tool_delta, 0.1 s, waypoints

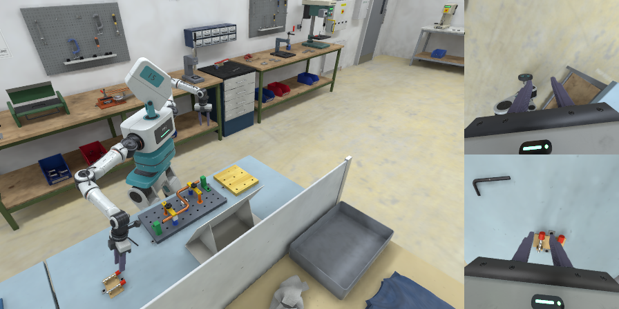R -534 1084 714, -19 97 -17, 66 0 -75, 42. L -235 964 1875, 0 100 0, 99 0 -15, 50. Base. Camera 1147, -1 56 83, 100 2 0

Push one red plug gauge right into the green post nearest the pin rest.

R500503528500500499500 L500500500500500501500 B500500500
